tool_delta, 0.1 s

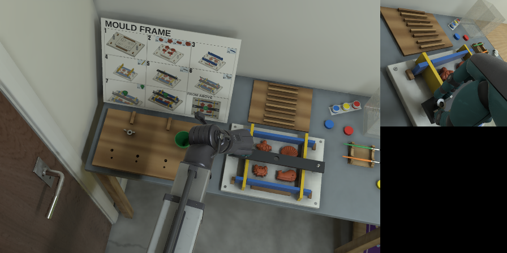R 131 1250 481, -2 100 1, 95 1 32, 15, tips 8 32 121, 23 57 122, 8 66 124, -8 29 70, -17 30 61. Base. Camera 1318, 0 92 40, 100 1 0

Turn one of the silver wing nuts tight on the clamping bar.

R499503500498499554487t507504500i501504501m498494498r500501498l500501502 B500500500
